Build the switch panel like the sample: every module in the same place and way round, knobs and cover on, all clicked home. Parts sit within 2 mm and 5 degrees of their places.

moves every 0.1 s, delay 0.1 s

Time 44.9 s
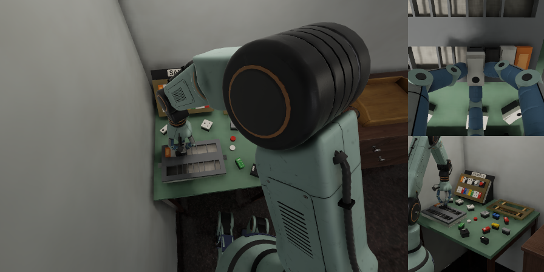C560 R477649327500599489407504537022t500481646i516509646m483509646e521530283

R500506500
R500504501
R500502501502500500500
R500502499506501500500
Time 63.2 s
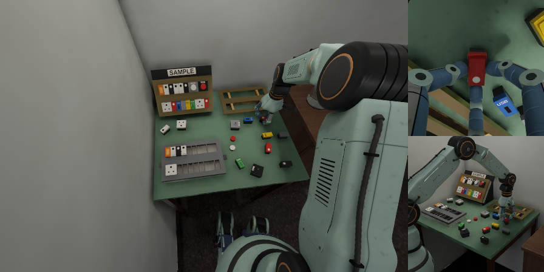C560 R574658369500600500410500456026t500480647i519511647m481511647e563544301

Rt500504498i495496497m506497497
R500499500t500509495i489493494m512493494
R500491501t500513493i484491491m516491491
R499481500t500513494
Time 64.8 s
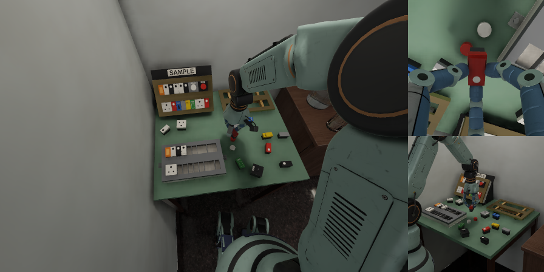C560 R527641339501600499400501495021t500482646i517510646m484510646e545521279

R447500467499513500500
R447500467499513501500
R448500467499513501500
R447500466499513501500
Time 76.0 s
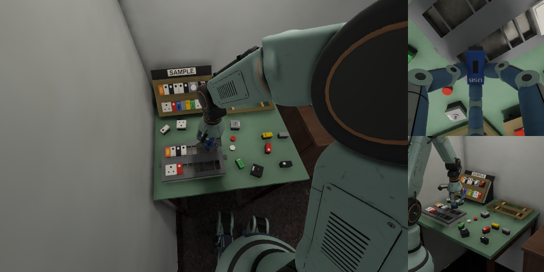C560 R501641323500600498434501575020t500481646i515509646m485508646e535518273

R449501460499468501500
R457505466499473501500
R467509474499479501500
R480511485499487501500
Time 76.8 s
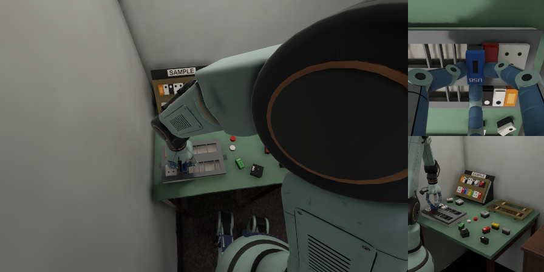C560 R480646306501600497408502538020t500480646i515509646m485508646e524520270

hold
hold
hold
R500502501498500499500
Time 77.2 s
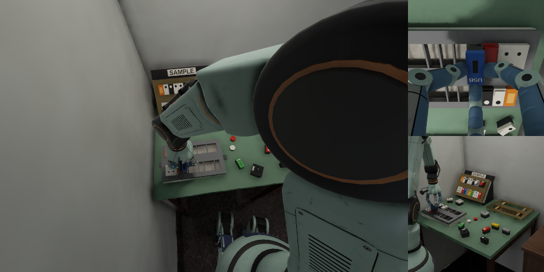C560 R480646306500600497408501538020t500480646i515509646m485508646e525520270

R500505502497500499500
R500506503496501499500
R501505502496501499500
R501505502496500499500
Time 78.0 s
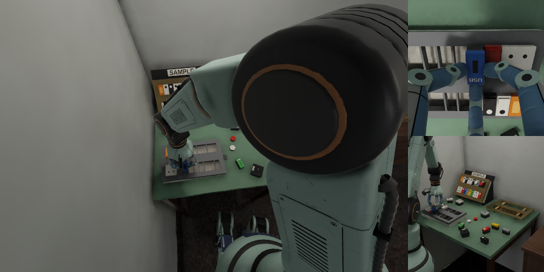C560 R480650307503599488408507539020t500480646i515509646m485508646e522524275

R500502501502500500500
R501503498507500500500
R501504496511500501500i483489490m514492492
R500502496509500501500
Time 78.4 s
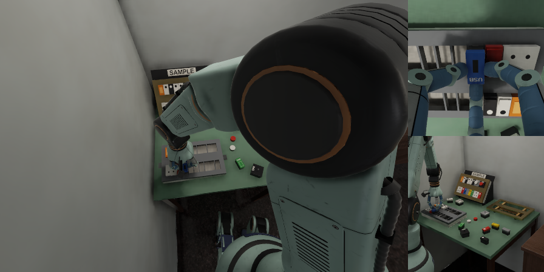C560 R480651307502600495408504539020t500481646i516509646m486508646e522524274

hold
hold
Rt500512494i485490491m513493493
Rt500505498i493495497m506497498
Rt500499500i501500500m499500500
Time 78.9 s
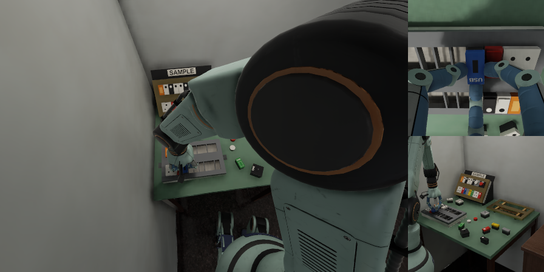C560 R480652307502600501408501539020t500481646i516509646m486508646e522522272

Rt500497500i502501500m498501500
Rt500496500i504502500m497502500
Rt500493500i507504500m493505500
Rt500493500i508505500
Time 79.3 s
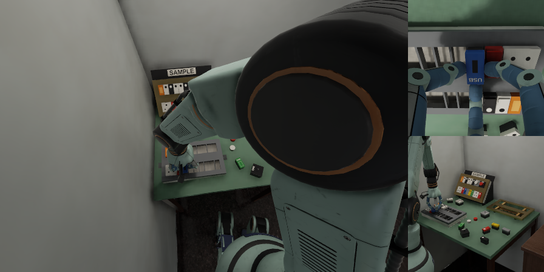C560 R480652307502600501408501539026t500476646i518510646m483510646e522522272

R500501500t500497500i509505501
Ri507505501
Rt500501501i507504502
hold
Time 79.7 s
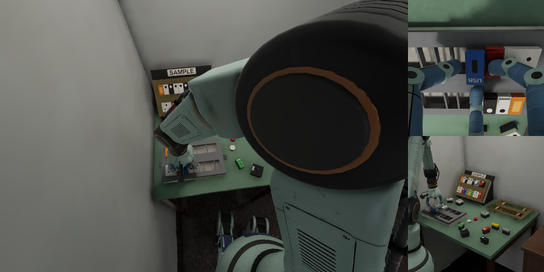C560 R480652307502600501408501539038t500472646i523513645m477514646e522522272

hold
Ri505504503
Rt500503500i505503503m501499501
R500494500t500506500i493496502m503498501
R500486500i492496501m504498500
R502485499500490500500t500506500i494497500m505497500
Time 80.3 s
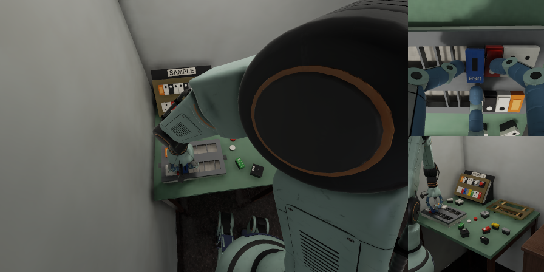C560 R480649307502600501408501539031t500477647i520512648m479512647e523521271

R505491496499475501500t500505500i495497499m505497500
R506497495499466501500t500502499i497498499m502498499
R506502495499465501500t500506497i491494496m507495496
R504505496499475500500t500501500i499499500m502499500
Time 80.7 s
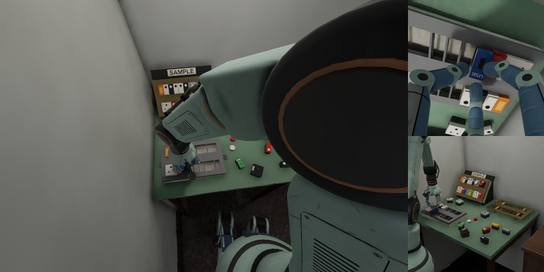C560 R482647305500600500400500503021t500481646i516509647m483510646e526519269

R501506498500489500500
R500508499
R500510500
R501512500m499500500
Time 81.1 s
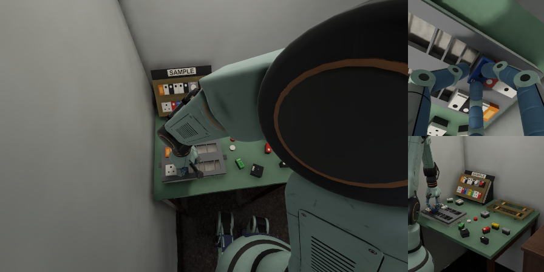C560 R482650305500600500401500486018t500482647i514508646m485509646e525520270

R501514500i502501501
R501514499
R501516499i502502502m498501502
R501513500
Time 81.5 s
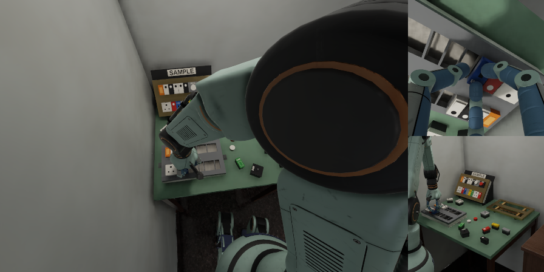C560 R482653305499600500401499486018t500482647i514508645m485508645e524521272

Ri503503503
Ri503504503m497502503
Ri504504504m497503504
Rt500497500i507506504m494504504
R502506499t500488500i516511504m484510504
R502497499t500489500i518513504m482511504
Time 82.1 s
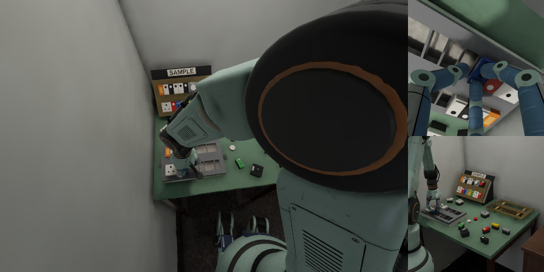C560 R482653305499600501401499486017t500482647i514507645m486508645e523521272

R503490501499502499500i520513504m480511504
R507487503500505500500i512507501m487507501
R520487507500511500500i499498499m501499499
R534490513500519499500i494495498m506496498
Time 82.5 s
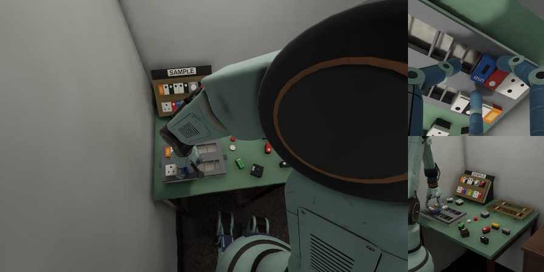C560 R484649305500600500401500490054t500471647i532520649m468519649e526519270

R547494518500526499500
R556498521500531500500i496497499m504497499
R560500523500534500500
R561500523500535499500
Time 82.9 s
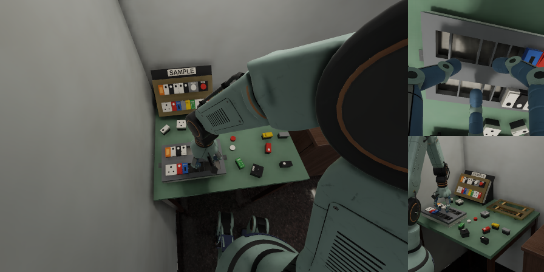C560 R503646312499600500403500526045t500471647i527516647m473515647e536516269

R561500523500534499500
R561500523500534499500
R561500523500534499500
R561500523500534499500
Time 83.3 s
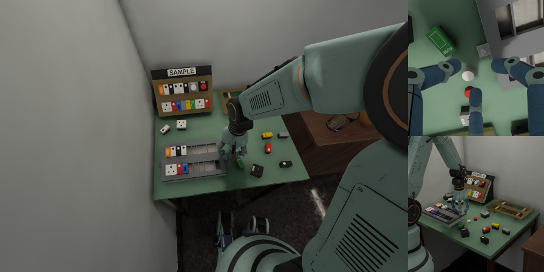C560 R533646323499600500433500575043t500471647i526515647m474515647e548516272

R561500523500534499500
R562501523500535498500
R561501523500534498500
R561500524500534499500
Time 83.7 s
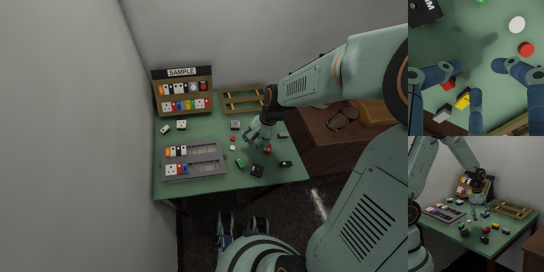C560 R560646333499600499479500598043t500471647i526515647m474515647e557519277

R560501523500534499500
R560502523500534499500
R552506520501529499500
R542511516501523499500
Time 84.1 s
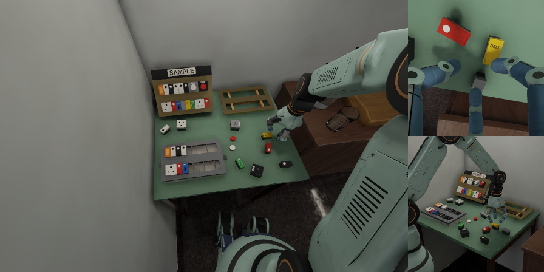C560 R586647343499600499529501596043t500471647i526515647m474515647e568526284

R526513510500515499500
R513513505500507499500
R504509501500502499500
hold
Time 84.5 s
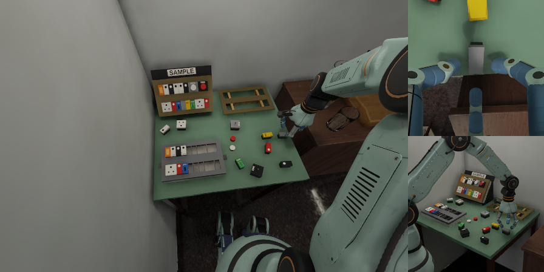C560 R595652346499600499546501589043t500471647i526515647m474515647e571531287

hold
hold
R499505500t500505500i496498500m505498500
R498511500
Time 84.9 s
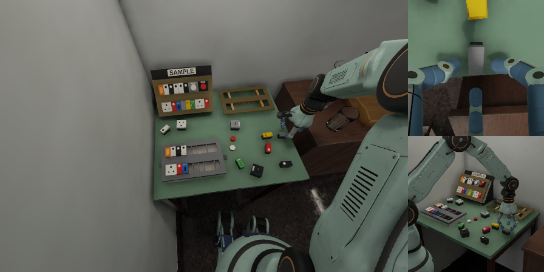C560 R596652346500600499547501588043t500471647i526515647m474515647e572531288

R498514500t500505500i496498500m505498500
R499513500t500505500i496497500m504497500
R500507500t500505500i496497500m504497500
Rt500505500i496497500m504497500
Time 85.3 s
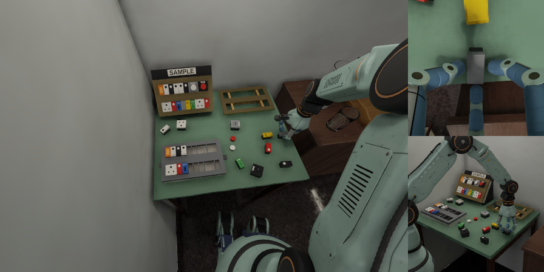C560 R595657346500600499547501588032t500477647i521512647m480512647e572533290

Rt500505500i495498500m505497500
Rt500501500i499500500m501499500
Rt500506497i493496496m507496496
Rt500511494i486492492m514492492
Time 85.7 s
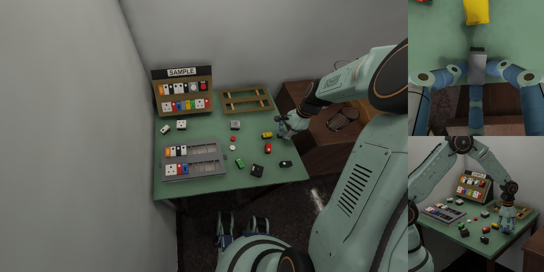C560 R595658346500600499547500588025t500480647i519511647m482510647e572534290

R500499500t500515493i482489490m518490490
R500491500
R499481500t500513494i484490491m516491491
R494471498501498500500
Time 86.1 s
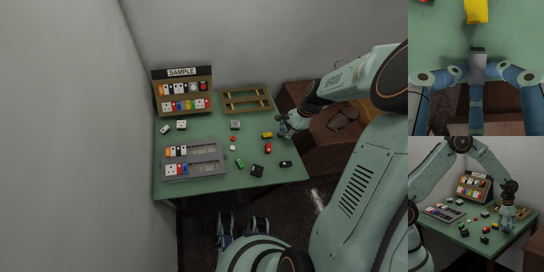C560 R595654346500600500547500588021t500482646i517510646m485509646e571531288

R487466495500494500500i484489491
R473471490500488500500
R460480486500482500500
R449490482499478501500
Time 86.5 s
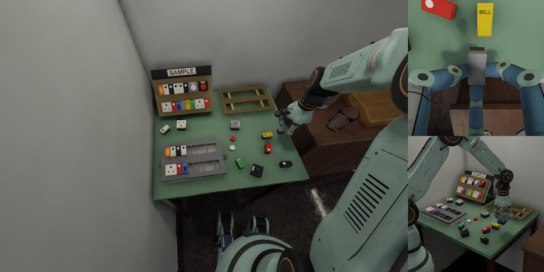C560 R586643343500600501535499594021t500482646i517510646m485509646e567525282

R444497480499476501500
R442500479499475501500
R442500479499474501500
R441500479499474501500
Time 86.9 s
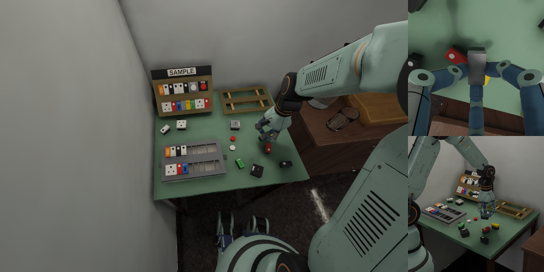C560 R559641333500600499494501600021t500482646i517510646m485509646e555517273

R441500479499475501500
R442500480500475502500m514490492
R442500479499474502500
R441500479499474501500
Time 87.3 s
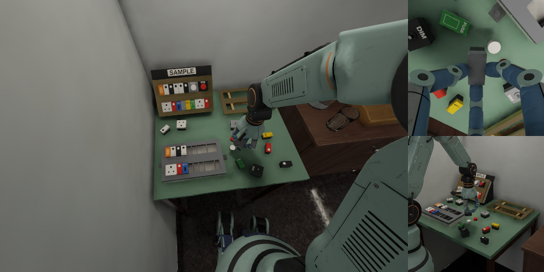C560 R534641324500600499457501590021t500482646i517510646m484509646e548515269

R441500480499474501500
R441500480499475501500
R441500479499475501500
R442501479499475501500
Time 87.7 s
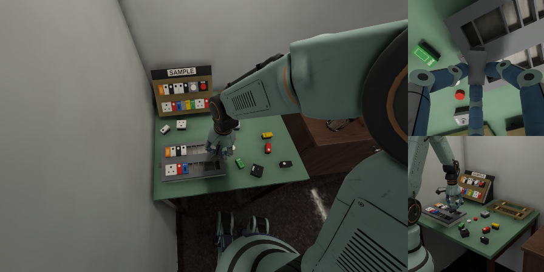C560 R512641317501600498430502571021t500482646i517510646m484509646e542514267

R444502480499475501500
R452506484499479501500
R464510488499485501500
R478510493499491501500t500513493i486487491m511493494
